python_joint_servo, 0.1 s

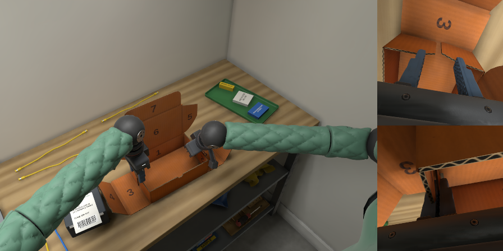R joints 9 52 -32 113 23 -68 53, 677 -398 31, 51 -9 -86, 17 99 0, 2. L joints 62 11 -86 87 62 -86 -24, 709 -166 81, 0 -1 -100, 98 -17 1, 45. Torso joints 863. Base. Camera 184 150 920, 48 -51 -72, -72 -69 1
right.servo_j([0.151, 0.914, -0.567, 1.975, 0.400, -1.184, 0.922])
right.gripper.move(0.002)
left.servo_j([1.080, 0.198, -1.506, 1.519, 1.084, -1.500, -0.425])
left.gripper.move(0.045)
torso.move(0.863)
base.move(0.000, 0.000, 0.000)

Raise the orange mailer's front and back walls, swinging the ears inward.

right.servo_j([0.131, 0.934, -0.539, 1.977, 0.461, -1.129, 0.923])
right.gripper.move(0.000)
left.servo_j([1.077, 0.196, -1.508, 1.510, 1.086, -1.498, -0.430])
left.gripper.move(0.046)
